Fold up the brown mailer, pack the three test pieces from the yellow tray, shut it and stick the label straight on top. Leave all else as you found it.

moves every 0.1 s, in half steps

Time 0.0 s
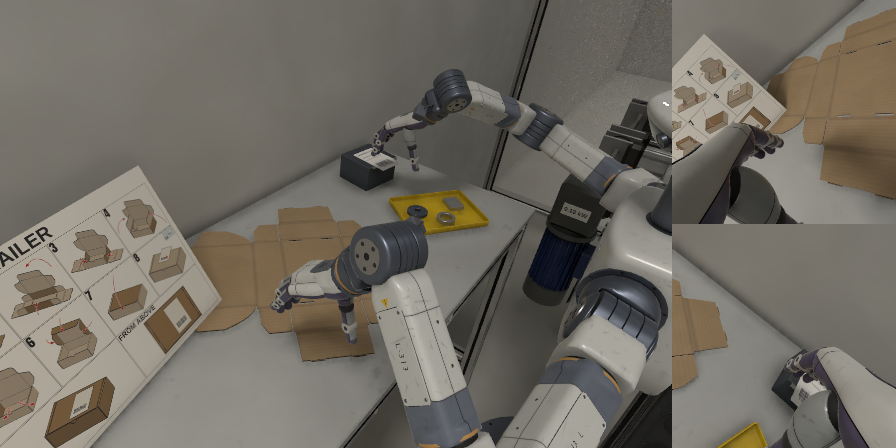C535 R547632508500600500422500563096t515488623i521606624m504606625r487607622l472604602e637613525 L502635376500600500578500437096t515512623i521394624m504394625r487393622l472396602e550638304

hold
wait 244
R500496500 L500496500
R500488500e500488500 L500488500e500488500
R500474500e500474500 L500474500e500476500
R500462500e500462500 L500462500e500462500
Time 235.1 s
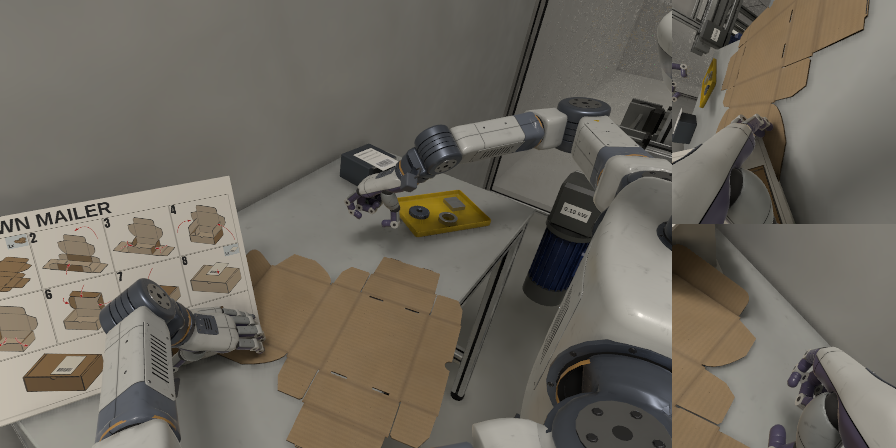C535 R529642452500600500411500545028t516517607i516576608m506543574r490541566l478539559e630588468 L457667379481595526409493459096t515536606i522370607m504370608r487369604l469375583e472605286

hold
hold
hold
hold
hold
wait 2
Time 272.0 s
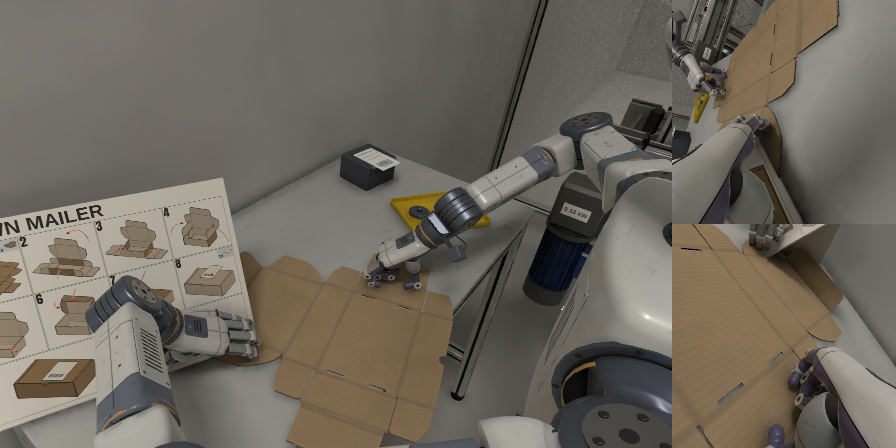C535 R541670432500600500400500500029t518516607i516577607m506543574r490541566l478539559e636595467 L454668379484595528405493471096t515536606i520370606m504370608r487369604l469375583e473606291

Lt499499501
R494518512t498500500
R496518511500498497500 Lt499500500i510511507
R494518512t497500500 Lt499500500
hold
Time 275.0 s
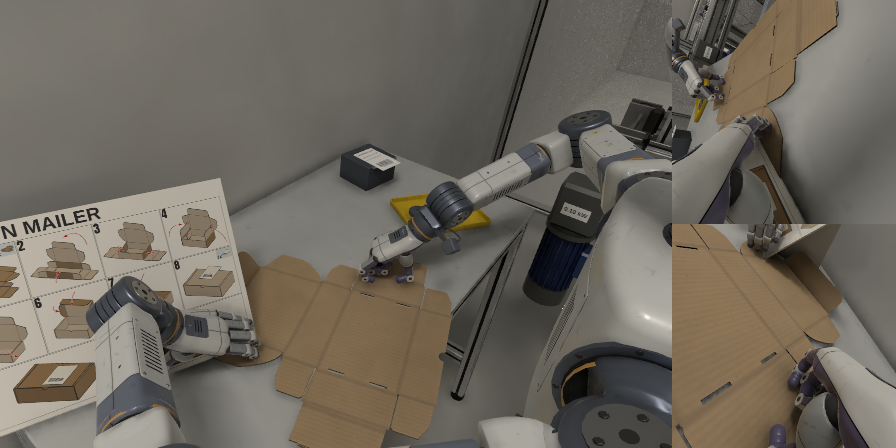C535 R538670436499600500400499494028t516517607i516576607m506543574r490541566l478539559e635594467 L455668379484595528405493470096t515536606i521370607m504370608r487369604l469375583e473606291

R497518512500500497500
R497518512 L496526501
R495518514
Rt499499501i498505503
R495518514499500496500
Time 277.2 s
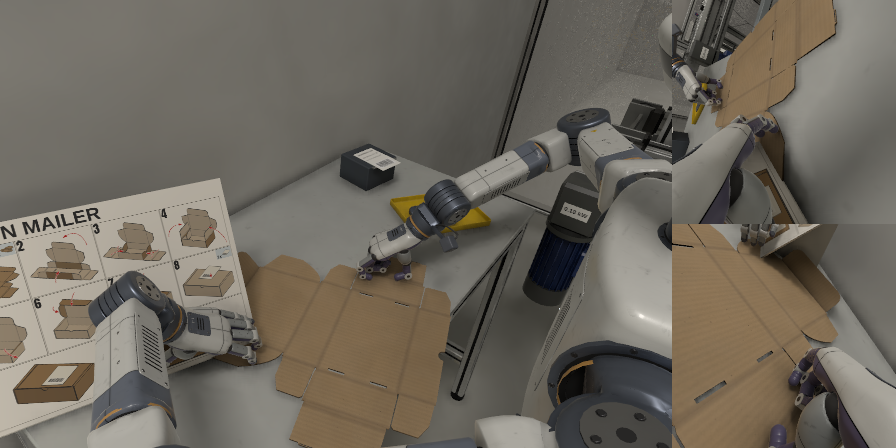C535 R537670437499600500400499494029t515517607i516579608m506543574r490541566l478539559e635593467 L455665377482595527405490471096t511536607i528380613m504370608r487369604l469375583e472603288

R503510498500502497500i499502502 L511478474i503502501
Rt501500500i499501502 L517478470t503501499i495491495
L521480464i493489494
Ri499500502 L521480462i492491494
Ri499500501 L519482463i495496497
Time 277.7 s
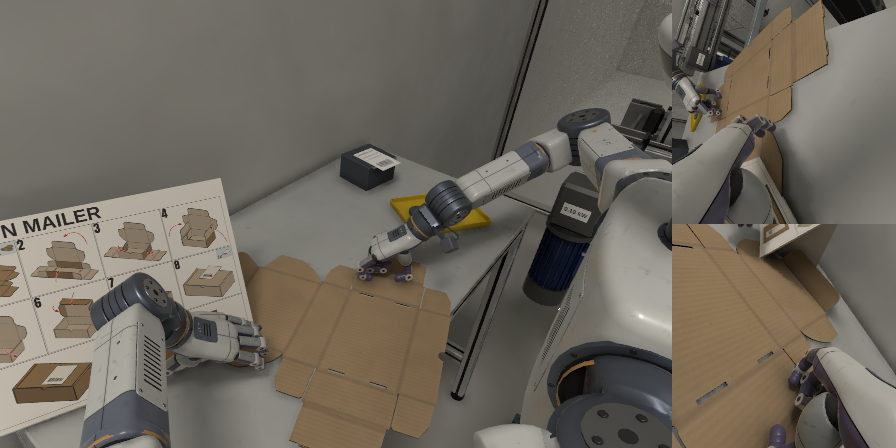C535 R537670437498600500400498495029t516517607i516579609m506543574r490541566l478539559e635593467 L460660369480594526405488472096t515536606i524372609m504370608r487369604l469375583e472600278

Ri499500501 L513490478
Ri500499501 Li499499499
hold
hold
L500502500
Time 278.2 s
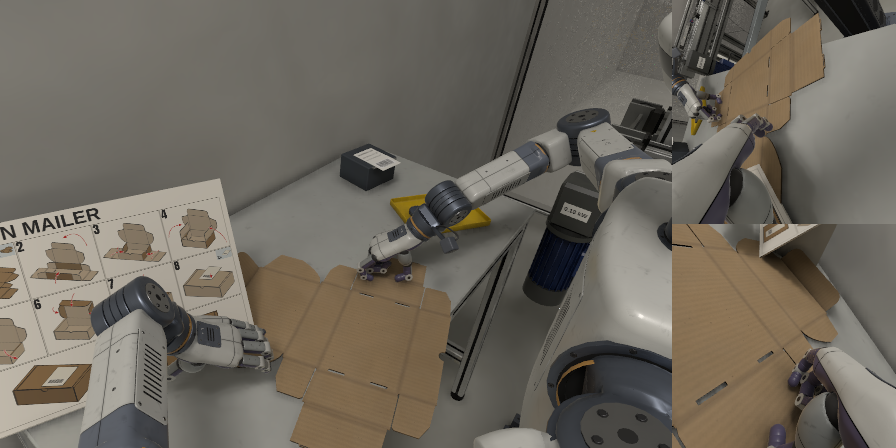C535 R537670437498600500400498495028t516517607i516577608m506543574r490541566l478539559e635593467 L461658366480594526405488472096t515536606i521370607m504370608r487369604l469375583e473600274

Ri499500501
Ri499501501
hold
hold
R503510500500500497500
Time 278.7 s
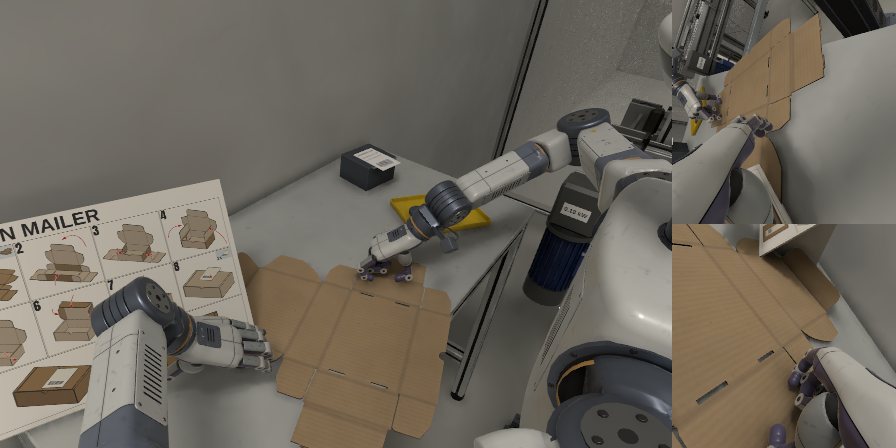C535 R537670437499600500400499495028t516517607i516576607m506543574r490541566l478539559e634593467 L461658365480594526405488472096t515536606i521370607m504370608r487369604l469375583e473600274

hold
hold
Rt500499500
Ri499502502
hold
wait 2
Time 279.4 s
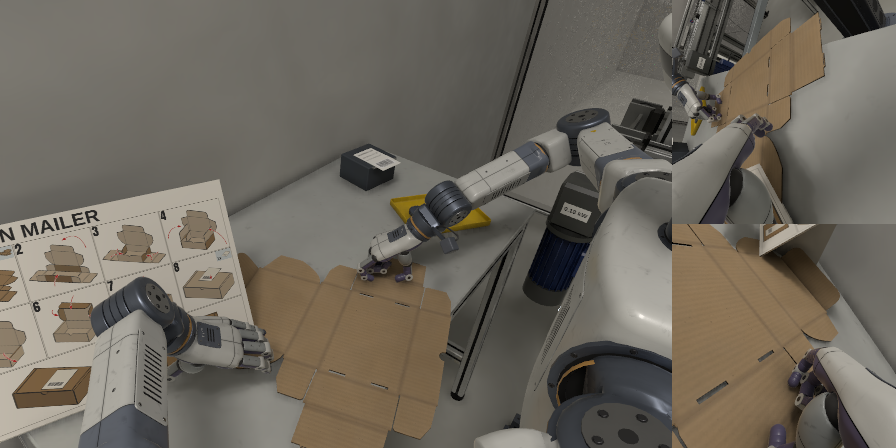C535 R538670437499600500400499494028t516517607i516577607m506543574r490541566l478539559e634593467 L461658365480594526405488472096t515536606i521370607m504370608r487369604l469375583e473600274

hold
hold
Ri499502502
R502510503
hold
Ri499503502
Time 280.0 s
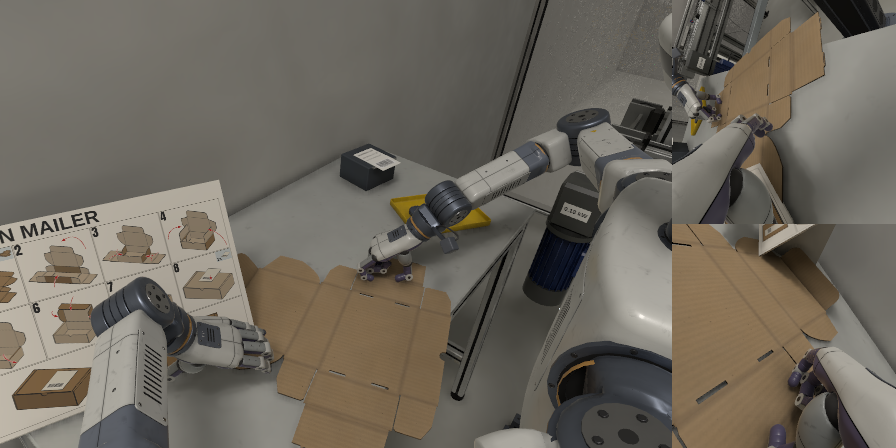C535 R537670437499600500400499494028t516517607i516577608m506543574r490541566l478539559e634593467 L461658365480594526405488472096t515536606i521370607m504370608r487369604l469375583e473600274

hold
Ri499502501
hold
hold
Rt499499500
hold
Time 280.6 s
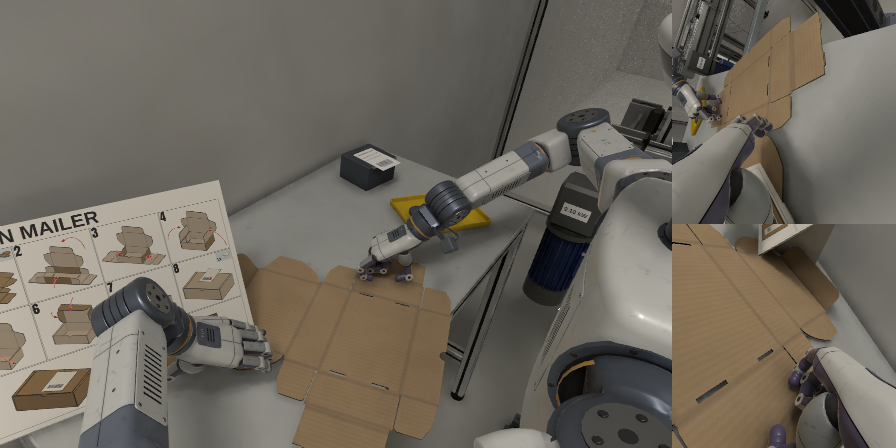C535 R537670437499600500400499494029t516517607i516578607m506543574r490541566l478539559e634593467 L461658365480594526405488472096t515536606i521370607m504370608r487369604l469375583e473600274

Ri499501502
hold
hold
Rt501500500
hold
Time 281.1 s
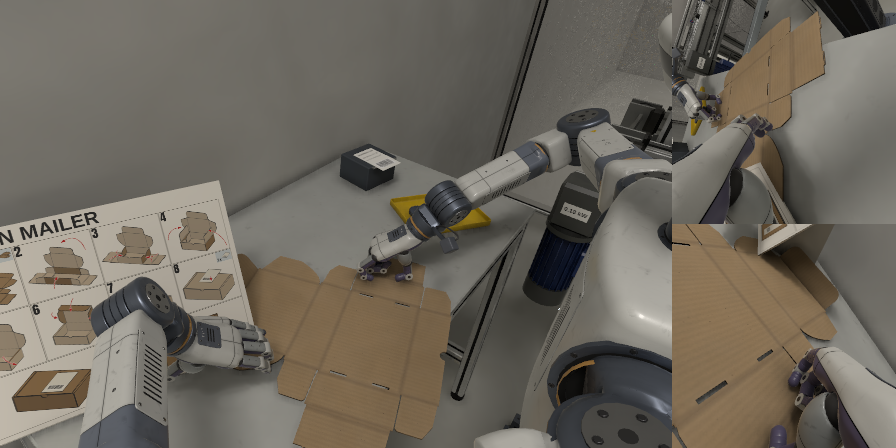C535 R537670437499600500400499494029t515516607i516577607m506543574r490541566l478539559e634593467 L461658365480594526405488472096t515536606i521370607m504370608r487369604l469375583e473600274

hold
hold
hold
Ri499501502
hold
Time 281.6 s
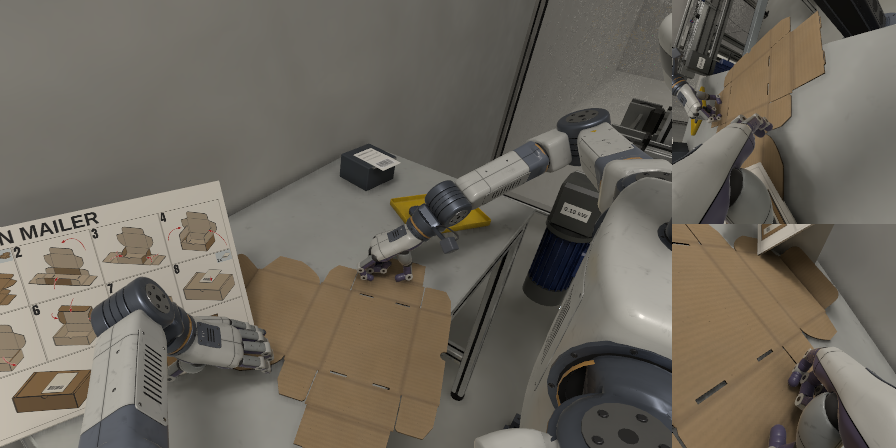C535 R537670437499600500400499494029t516517607i516577607m506543574r490541566l478539559e634593467 L461658365480594526405488472096t515536606i521370607m504370608r487369604l469375583e473600274

hold
hold
hold
hold
hold
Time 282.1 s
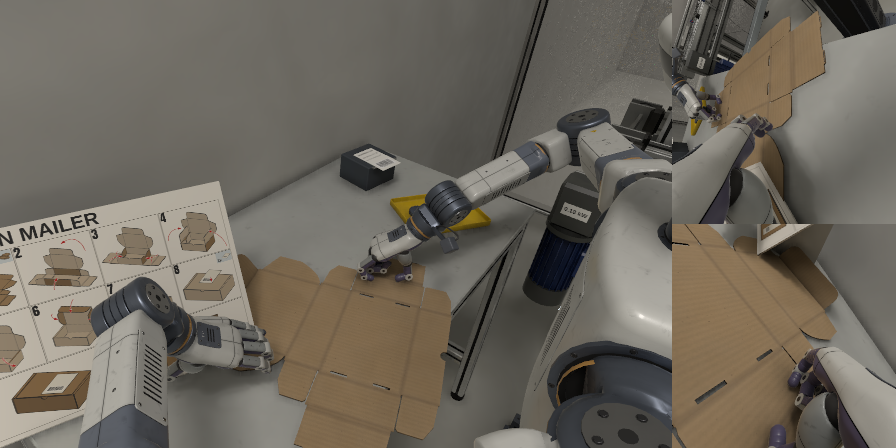C535 R537670437499600500400499494028t516517607i516576608m506543574r490541566l478539559e635593467 L461658365480594526405488472096t515536606i521370607m504370608r487369604l469375583e473600274

Ri499502502
Rt501500500
hold
hold
Ri499503501
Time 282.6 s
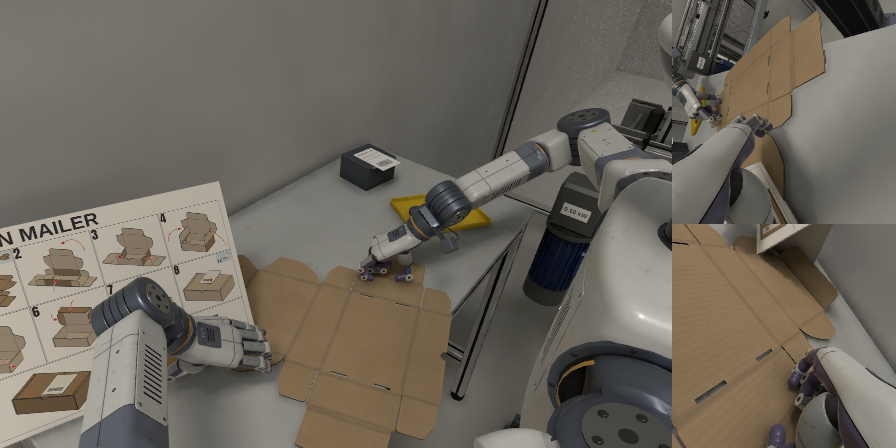C535 R537670437499600500400499494028t516517607i516577608m506543574r490541566l478539559e635593467 L461658365480594526405488472096t515536606i521370607m504370608r487369604l469375583e473600274

hold
hold
Ri499502502
hold
hold
Ri499501502
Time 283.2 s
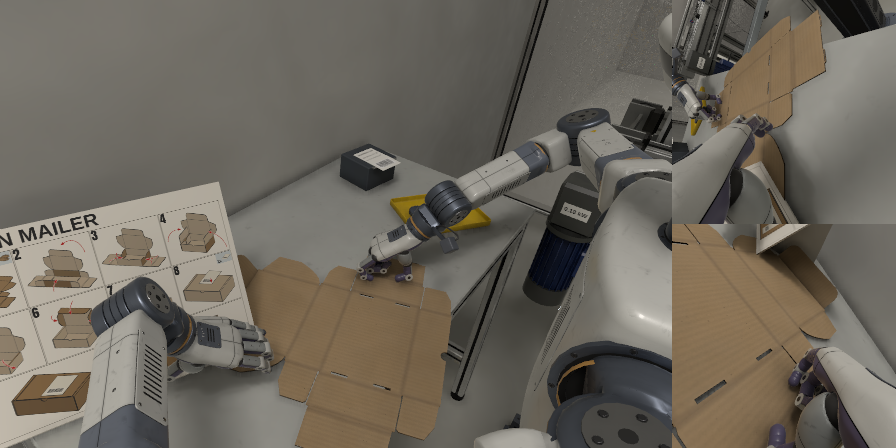C535 R537670437499600500400499494029t517517607i516578607m506543574r490541566l478539559e634593467 L461658365480594526405488472096t515536606i521370607m504370608r487369604l469375583e473600274

Rt499500500
hold
hold
hold
Ri499501502
hold
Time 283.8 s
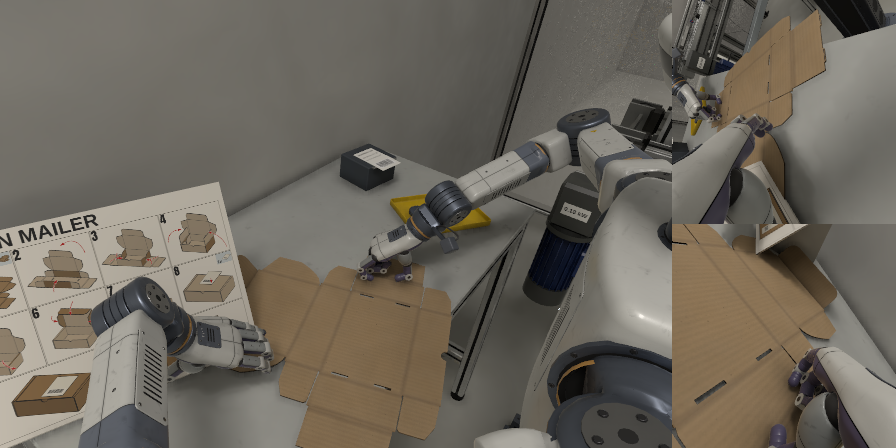C535 R537670437498600500400499495028t516517607i516577607m506543574r490541566l478539559e635593467 L461658365480594526405488472096t515536606i521370607m504370608r487369604l469375583e473600274

hold
hold
hold
Rt501499500
Ri499502502
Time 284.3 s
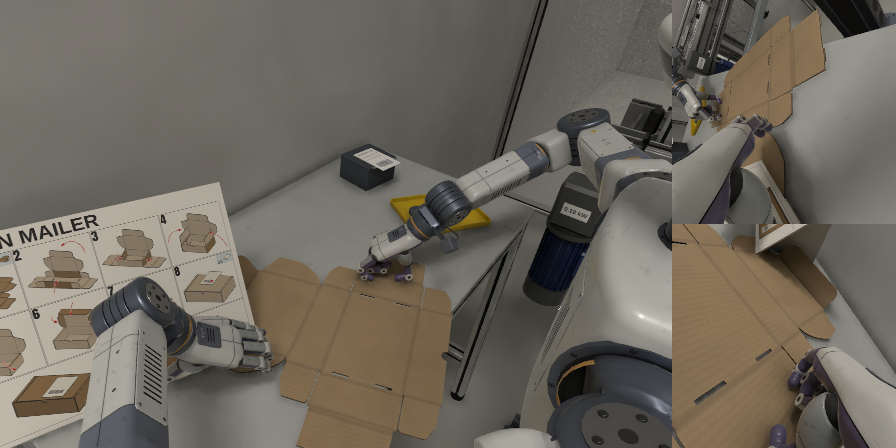C535 R537670437499600500400499494028t516517607i516576607m506543574r490541566l478539559e635593467 L461658365480594526405488472096t515536606i521370607m504370608r487369604l469375583e473600274

hold
hold
hold
Ri499503502
hold
hold
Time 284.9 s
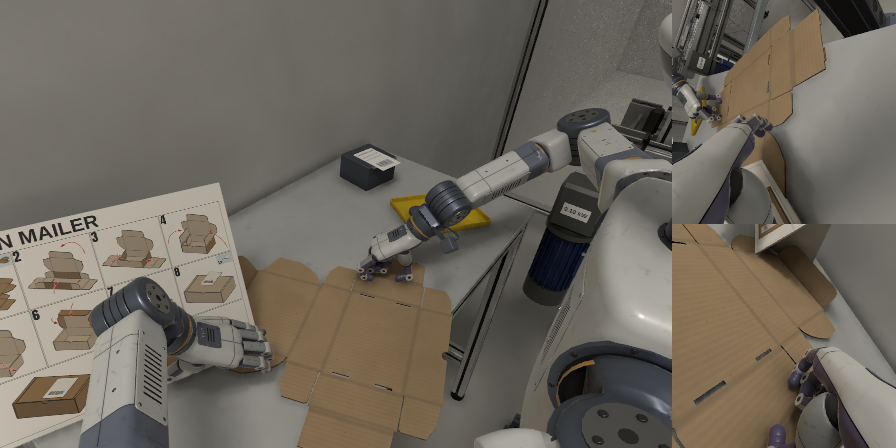C535 R538670437499600500400499494029t516517607i516577608m506543574r490541566l478539559e635593467 L461658365480594526405488472096t515536606i521370607m504370608r487369604l469375583e473600274

hold
hold
hold
hold
Rt499500500i499501502
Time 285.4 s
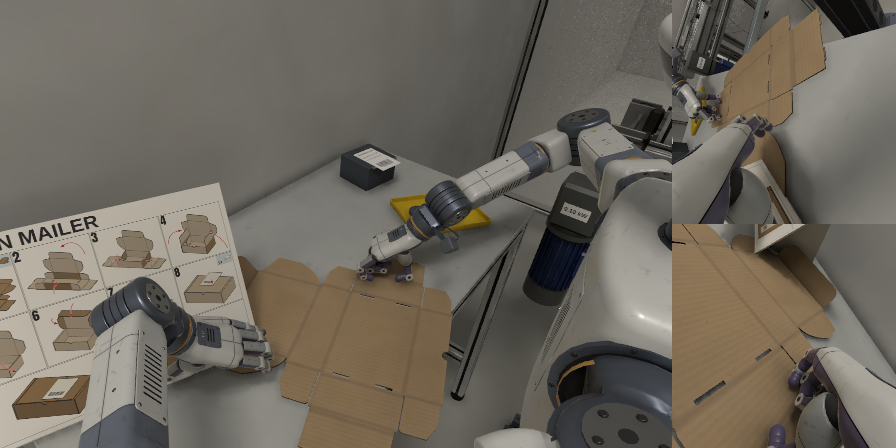C535 R537670437499600500400499494029t516517607i516578608m506543574r490541566l478539559e635593467 L461658365480594526405488472096t515536606i521370607m504370608r487369604l469375583e473600274

hold
hold
hold
hold
hold
hold
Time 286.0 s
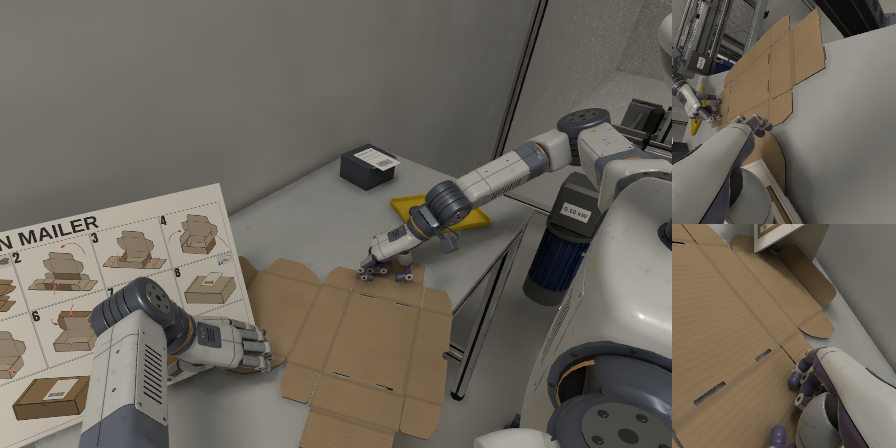C535 R537670437499600500400499495028t515517607i516577608m506543574r490541566l478539559e635593467 L461658365480594526405488472096t515536606i521370607m504370608r487369604l469375583e473600274

Rt501500500
hold
hold
hold
hold
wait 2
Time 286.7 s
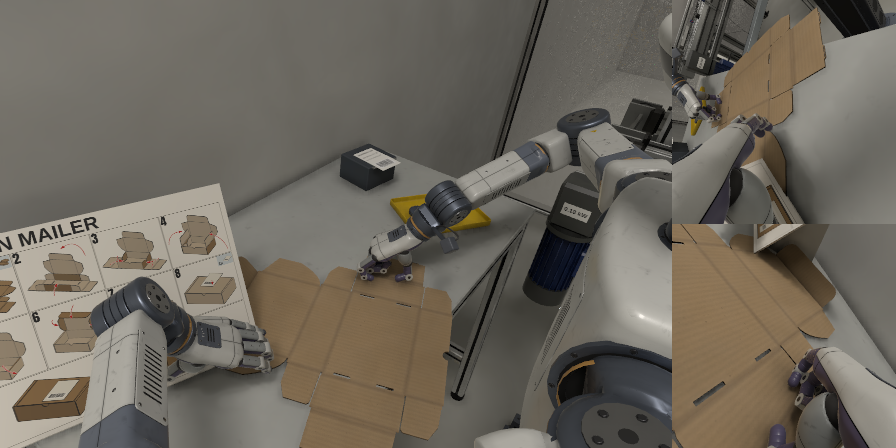C535 R537670437499600500400499494028t516517607i516577608m506543574r490541566l478539559e635593467 L461658365480594526405488472096t515536606i521370607m504370608r487369604l469375583e473600274

hold
hold
hold
hold
hold
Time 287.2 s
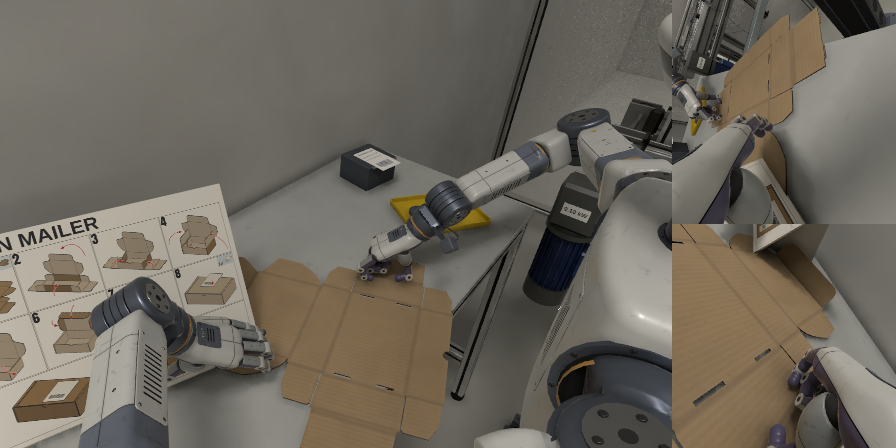C535 R537670437499600500400499494028t516517607i516577608m506543574r490541566l478539559e635593467 L461658365480594526405488472096t515536606i521370607m504370608r487369604l469375583e473600274

Ri499503502
hold
hold
Rt499500500
hold
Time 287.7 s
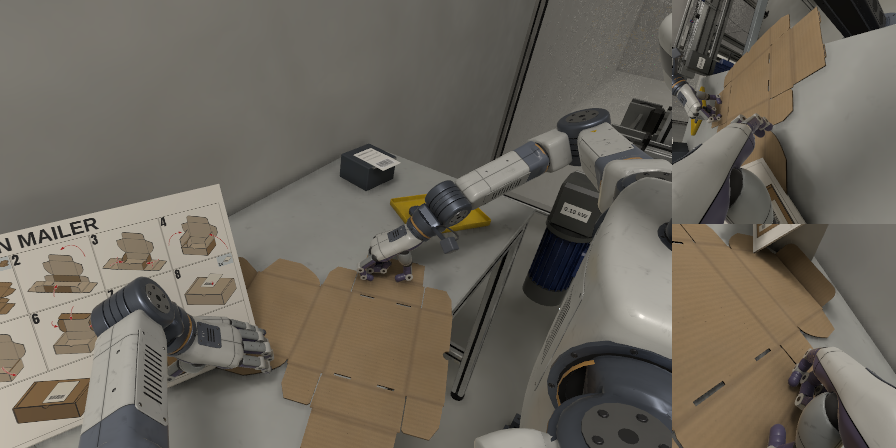C535 R538670437499600500400499494029t516517607i516578608m506543574r490541566l478539559e635593467 L461658365480594526405488472096t515536606i521370607m504370608r487369604l469375583e473600274

hold
Ri500501502
hold
Rt501500500
hold
hold
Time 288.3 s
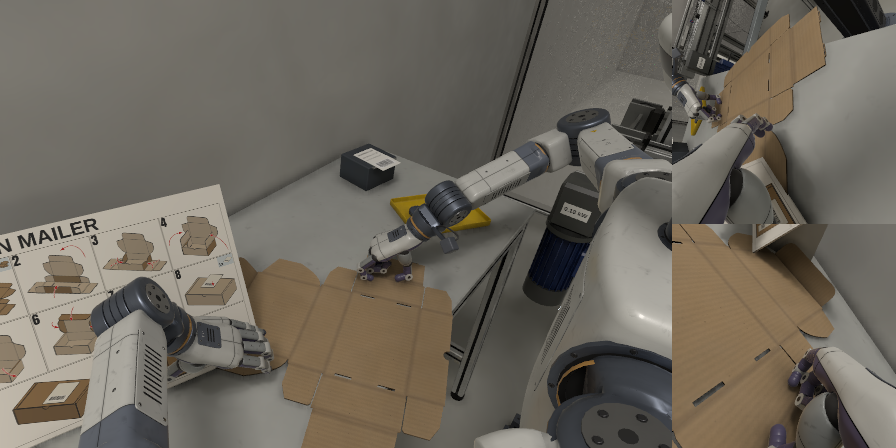C535 R537670437499600500400499494028t516517607i516577607m506543574r490541566l478539559e635593467 L461658365480594526405488472096t515536606i521370607m504370608r487369604l469375583e473600274

hold
hold
hold
hold
hold
hold
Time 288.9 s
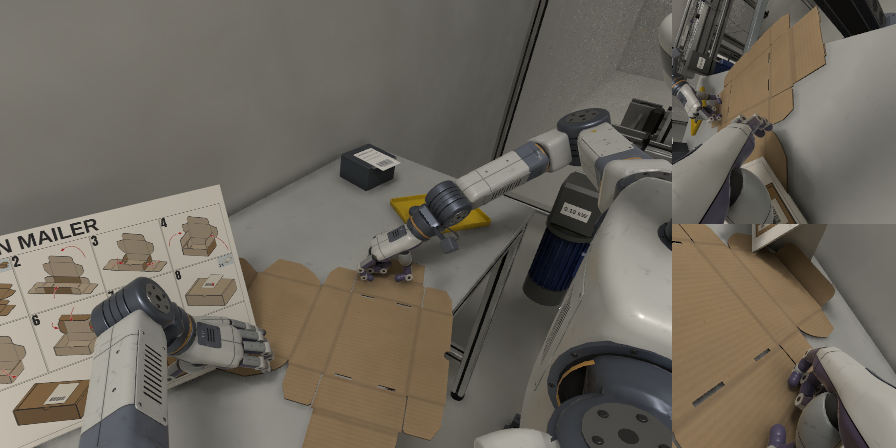C535 R537670437499600500400499494028t516517607i516577607m506543574r490541566l478539559e635593467 L461658365480594526405488472096t515536606i521370607m504370608r487369604l469375583e473600274

hold
Ri499502502
hold
hold
Rt499499500
hold
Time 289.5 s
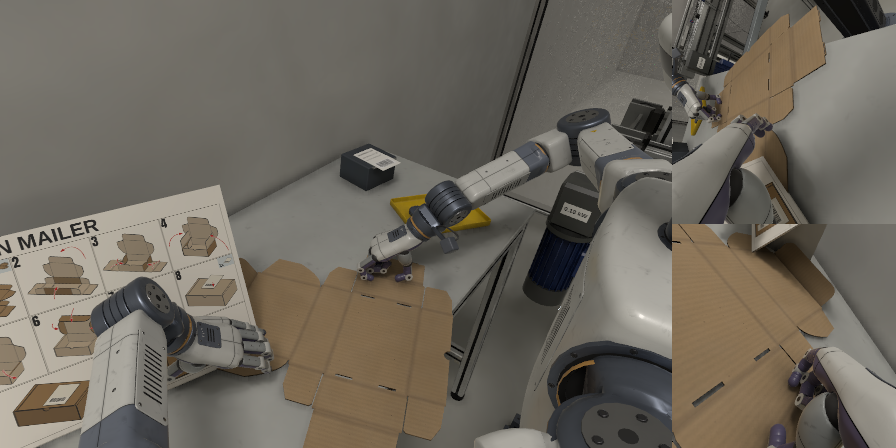C535 R537670437499600500400499494028t516517607i516577607m506543574r490541566l478539559e635593467 L461658365480594526405488472096t515536606i521370607m504370608r487369604l469375583e473600274

hold
hold
hold
hold
hold
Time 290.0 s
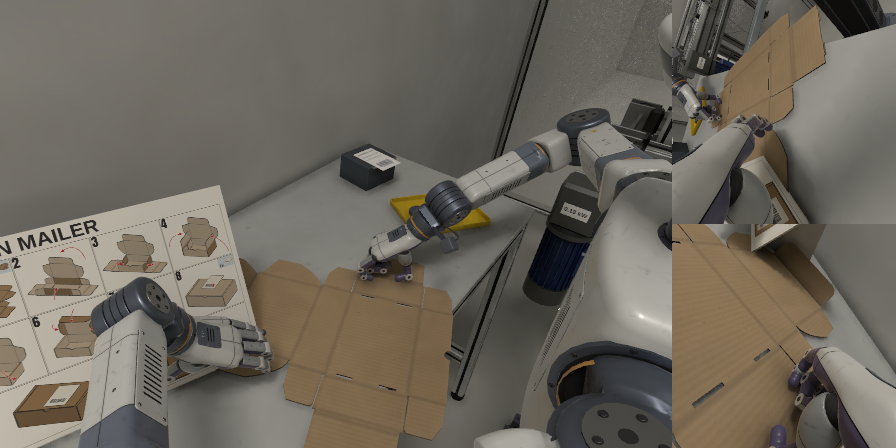C535 R537670437499600500400499495029t515517607i516577608m506543574r490541566l478539559e635593467 L461658365480594526405488472096t515536606i521370607m504370608r487369604l469375583e473600274

Rt501500500
hold
hold
hold
hold
hold
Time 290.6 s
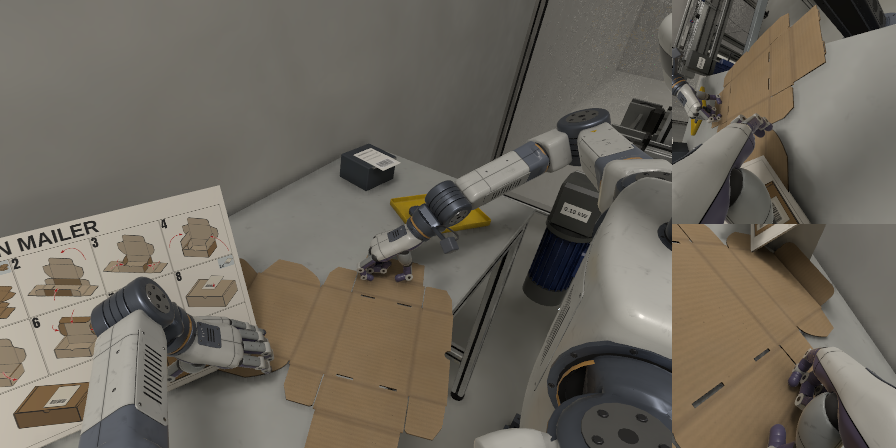C535 R537670437499600500400499494029t516517607i516577607m506543574r490541566l478539559e635593467 L461658365480594526405488472096t515536606i521370607m504370608r487369604l469375583e473600274

hold
hold
hold
hold
hold
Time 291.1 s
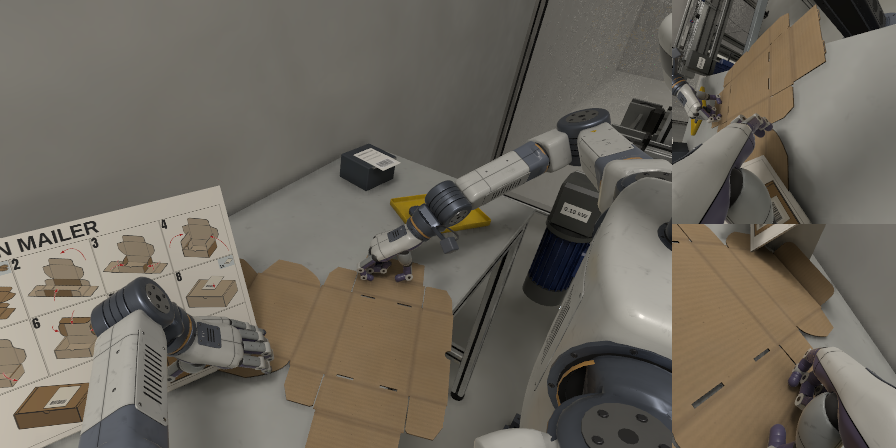C535 R537670437499600500400499494029t516517607i516577607m506543574r490541566l478539559e635593467 L461658365480594526405488472096t515536606i521370607m504370608r487369604l469375583e473600274

hold
hold
hold
hold
hold
hold
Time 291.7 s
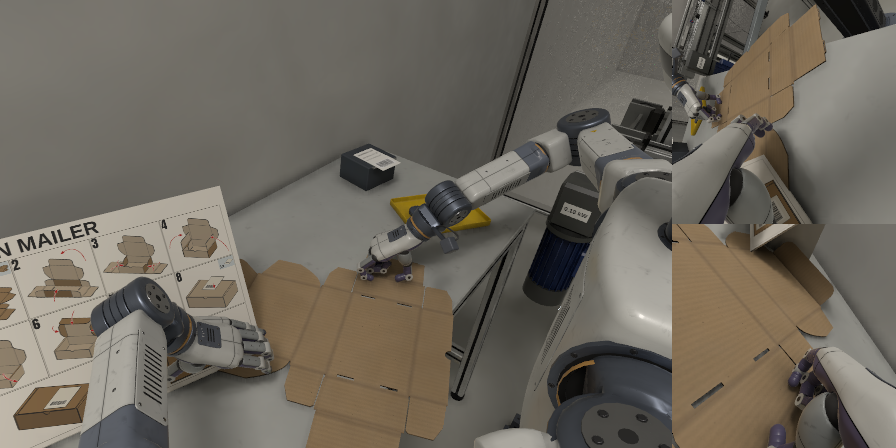C535 R537670437499600500400499495029t516517607i516577607m506543574r490541566l478539559e635593467 L461658365480594526405488472096t515536606i521370607m504370608r487369604l469375583e473600274

hold
hold
hold
hold
Rt499500501
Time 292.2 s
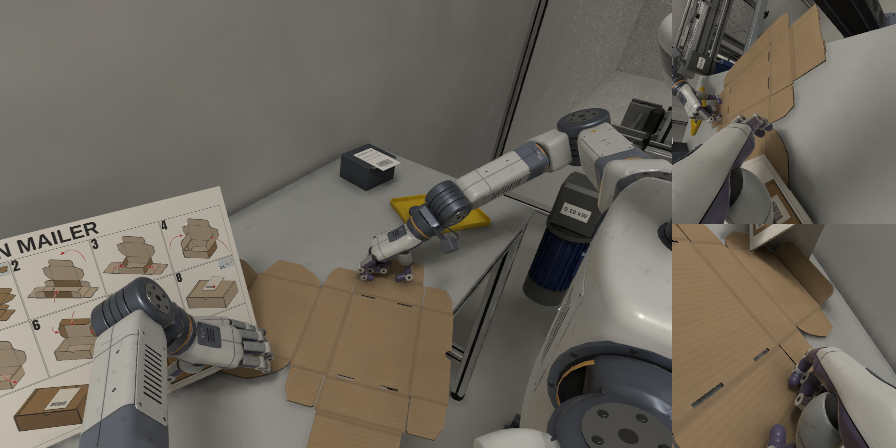C535 R537670437499600500400499495029t516517607i516577607m506543574r490541566l478539559e635593467 L461658365480594526405488472096t515536606i521370607m504370608r487369604l469375583e473600274

hold
Rt499500500
hold
hold
Rt500499500i499501502
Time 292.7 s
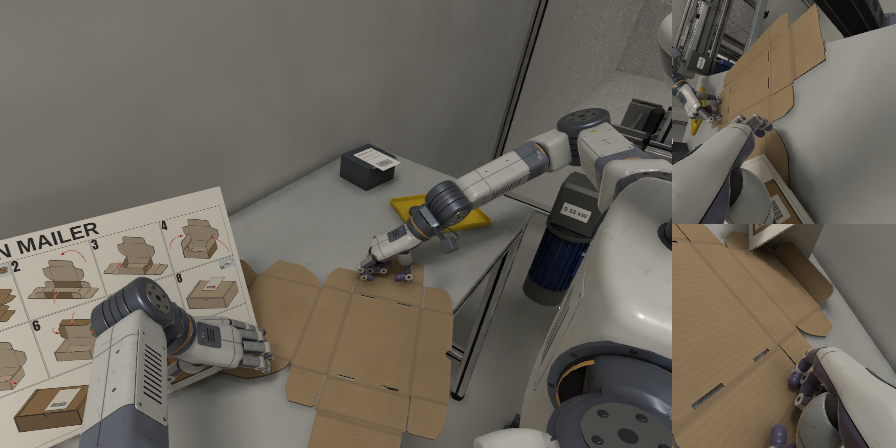C535 R537670437499600500400499495028t515517607i516577607m506543574r490541566l478539559e635593467 L461658366480594526405488472096t515536606i521370607m504370608r487369604l469375583e473600274

hold
Rt501499500
hold
hold
hold
Ri499502501
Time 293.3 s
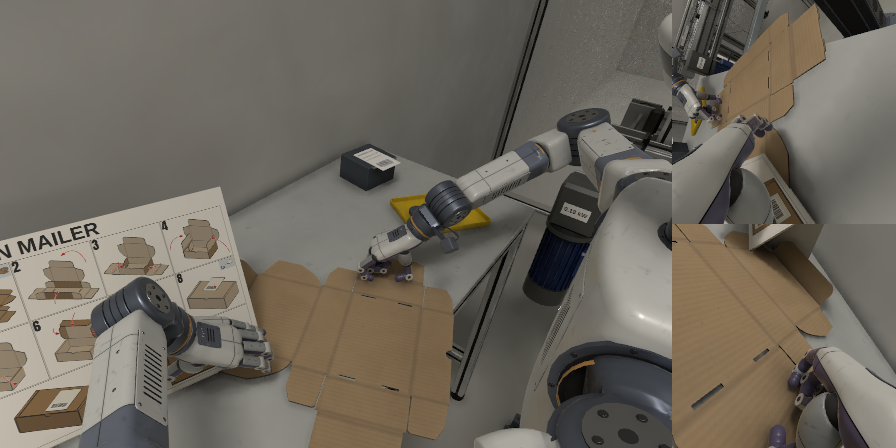C535 R537670437499600500400499495029t516516607i516576608m506543574r490541566l478539559e635593467 L461658365480594526405488472096t515536606i521370607m504370608r487369604l469375583e473600274

hold
Ri499503502
hold
hold
hold
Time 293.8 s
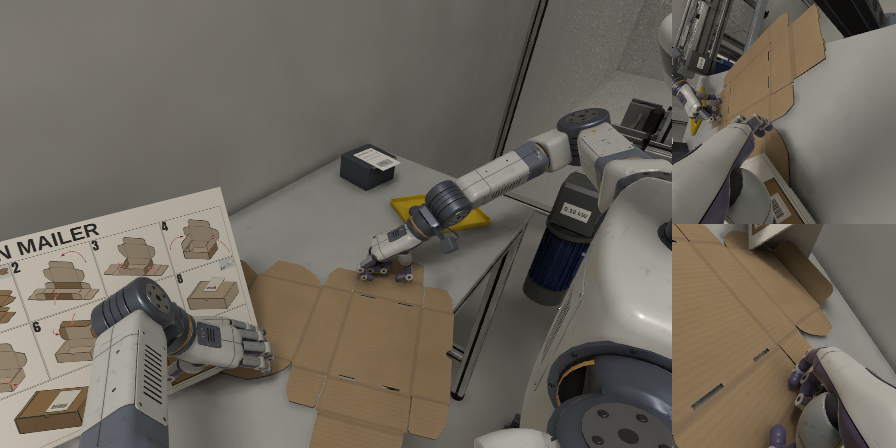C535 R537670437499600500400499494029t516517607i516577607m506543574r490541566l478539559e634593467 L461658365480594526405488472096t515536606i521370607m504370608r487369604l469375583e473600274

Rt501500500
hold
hold
hold
hold
hold
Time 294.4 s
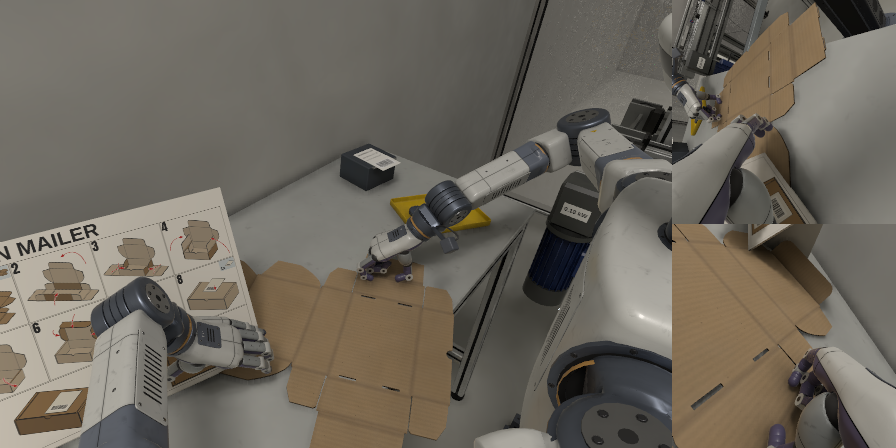C535 R537670437499600500400499494029t517517607i516578608m506543574r490541566l478539559e635593467 L461658365480594526405488472096t515536606i521370607m504370608r487369604l469375583e473600274

Ri499501502
Rt499500500
hold
hold
hold
hold
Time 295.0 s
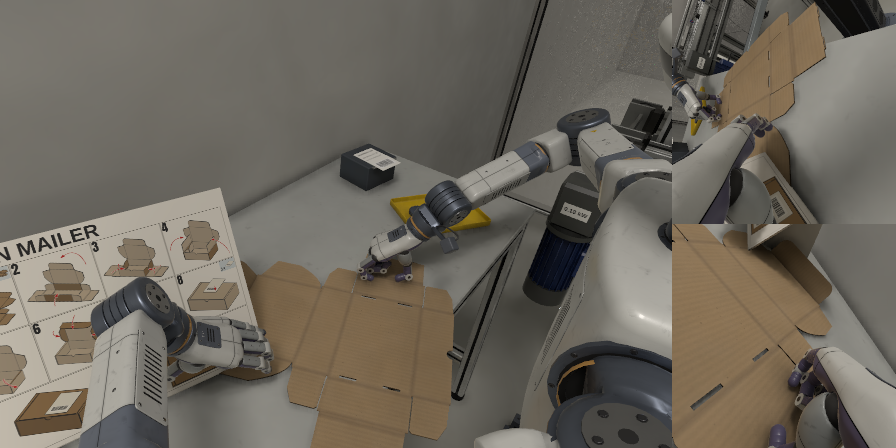C535 R537670437499600500400499494028t516517607i516577608m506543574r490541566l478539559e635593467 L461658365480594526405488472096t515536606i521370607m504370608r487369604l469375583e473600274

hold
Ri499502501
hold
hold
hold
hold
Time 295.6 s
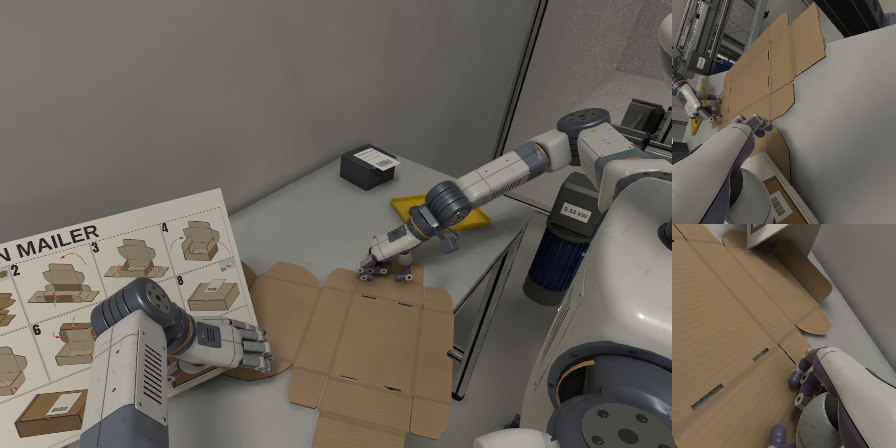C535 R538670437499600500400499495028t516517607i516577607m506543574r490541566l478539559e634593467 L461658365480594526405488472096t515536606i521370607m504370608r487369604l469375583e473600274

hold
Ri499501502
hold
hold
Rt501500500
hold
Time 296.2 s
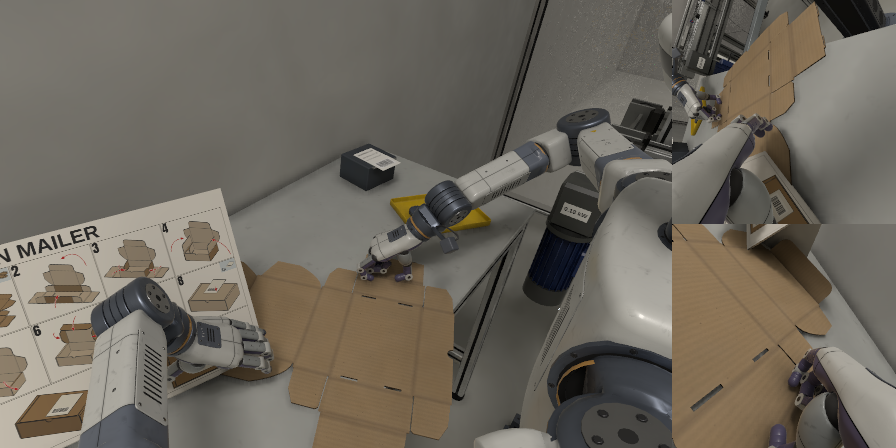C535 R537670437499600500400499494028t516517606i516577607m506543574r490541566l478539559e634593467 L461658365480594526405488472096t515536606i521370607m504370608r487369604l469375583e473600274

Rt501499500
hold
hold
hold
hold
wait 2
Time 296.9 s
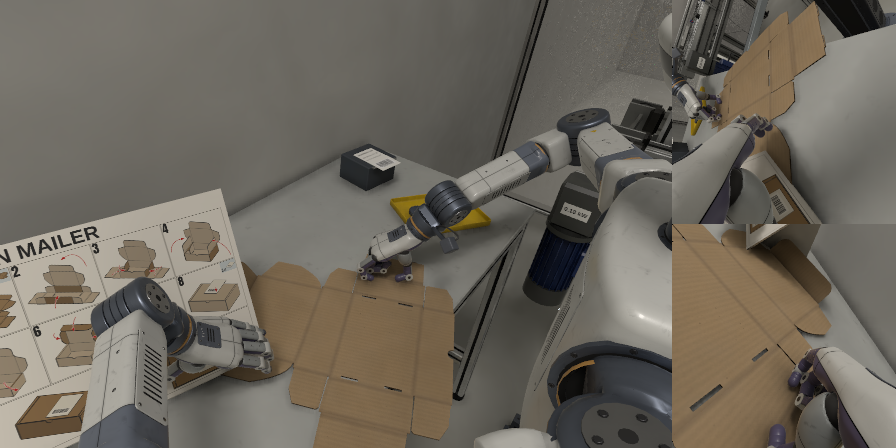C535 R538670437499600500400499494028t516517607i516577607m506543574r490541566l478539559e634593467 L461658365480594526405488472096t515536606i521370607m504370608r487369604l469375583e473600274

Rt499500500
hold
Ri499502502
hold
hold
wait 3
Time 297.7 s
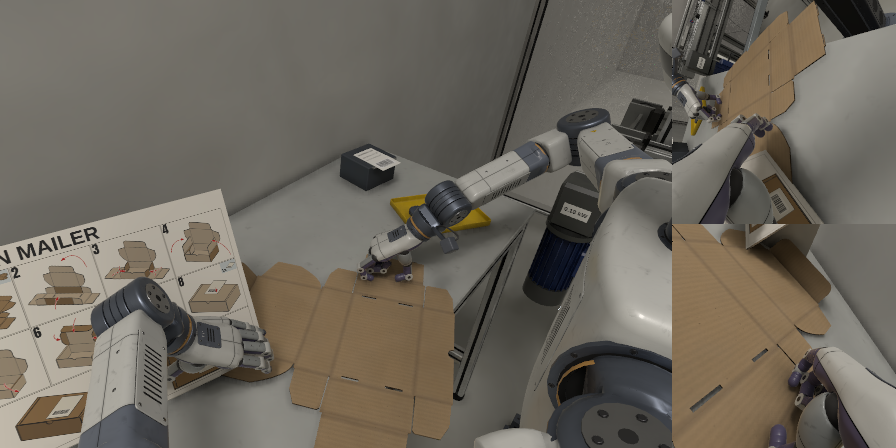C535 R537670437499600500400499495028t516517607i516577607m506543574r490541566l478539559e635593467 L461658365480594526405488472096t515536606i521370607m504370608r487369604l469375583e473600274

hold
Rt501499500
hold
hold
hold
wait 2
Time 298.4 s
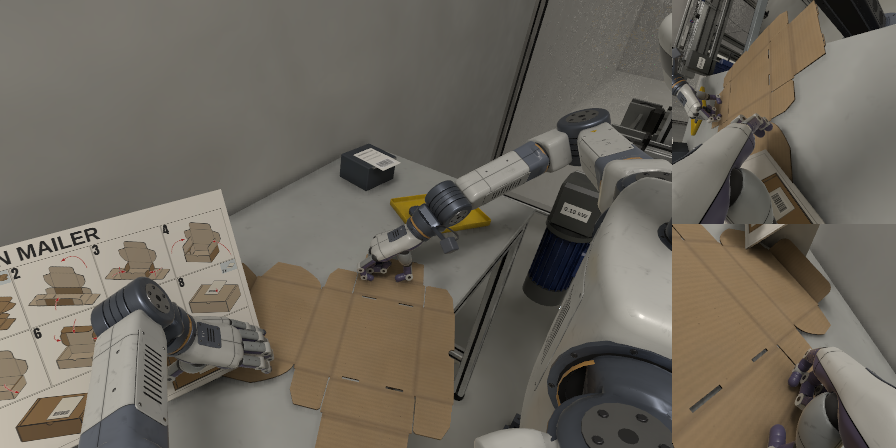C535 R538670437499600500400499494029t516517607i516577608m506543574r490541566l478539559e635593467 L461658365480594526405488472096t515536606i521370607m504370608r487369604l469375583e473600274

hold
hold
hold
hold
hold
Rt499500500
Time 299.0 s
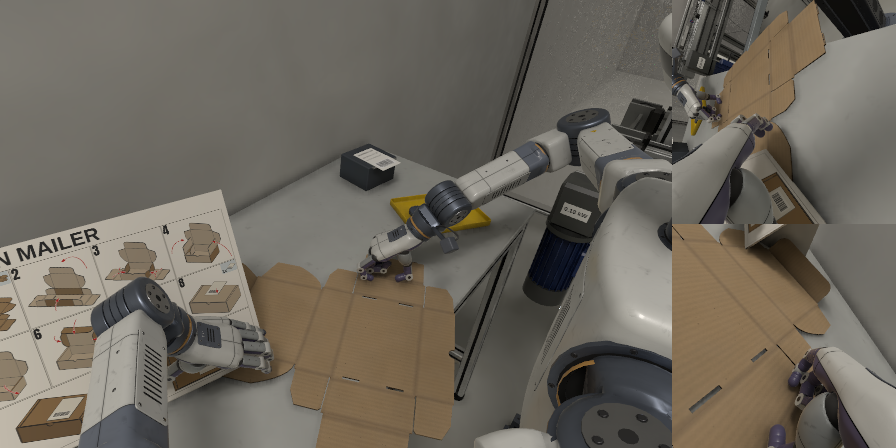C535 R537670437499600500400499494029t516516607i516577608m506543574r490541566l478539559e634593467 L461658365480594526405488472096t515536606i521370607m504370608r487369604l469375583e473600274

hold
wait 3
Rt501500500
hold
hold
hold
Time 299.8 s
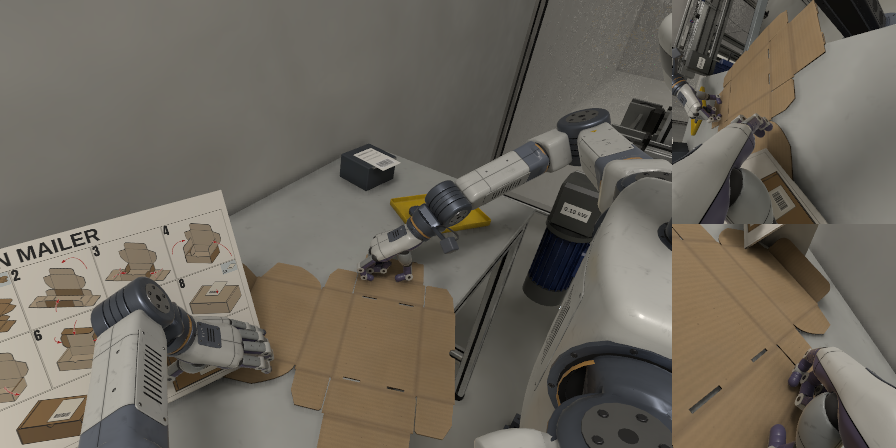C535 R538670437499600500400499494029t516517607i516577607m506543574r490541566l478539559e635593467 L461658365480594526405488472096t515536606i521370607m504370608r487369604l469375583e473600274

hold
hold
hold
hold
hold
hold
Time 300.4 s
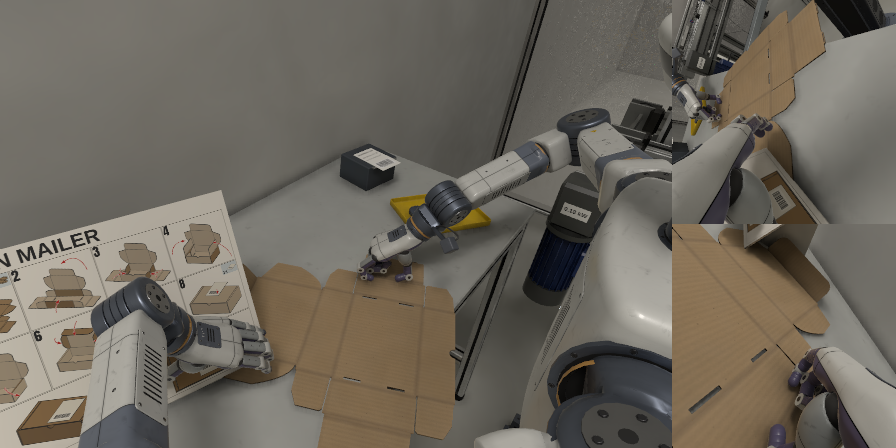C535 R538670437499600500400499494029t516517607i516577607m506543574r490541566l478539559e635593467 L461658365480594526405488472096t515536606i521370607m504370608r487369604l469375583e473600274

hold
hold
hold
Rt499500500
hold
hold
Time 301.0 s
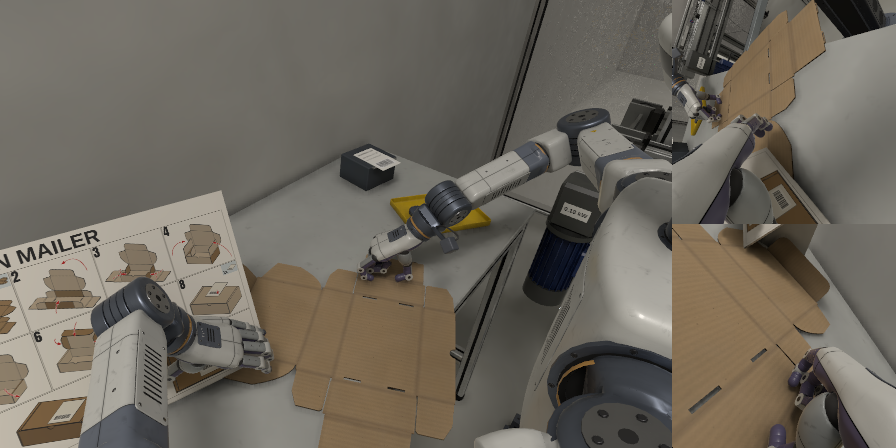C535 R538670437499600500400499495028t516517607i516577607m506543574r490541566l478539559e635593467 L461658365480594526405488472096t515536606i521370607m504370608r487369604l469375583e473600274

hold
hold
hold
hold
hold
